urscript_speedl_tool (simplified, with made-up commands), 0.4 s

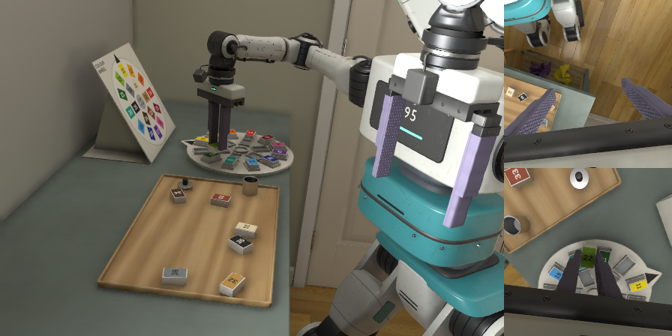R -52 472 1179, 0 100 -1, -73 1 69, 26. L 237 266 554, 0 100 0, 41 0 -91, 128. Base. Camera 551, 3 41 91, 100 -8 0

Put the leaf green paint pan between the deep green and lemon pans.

right: speedl(in_tool([-0.059, 0.200, 0.024, -0.01, 0.00, 1.07]), a=5)
right: rq_move(211)
left: speedl(in_tool([0.000, 0.000, 0.000, 0.00, 0.00, 0.00]), a=5)
left: rq_move(0)
set_base([0.000, 0.000, 0.000])
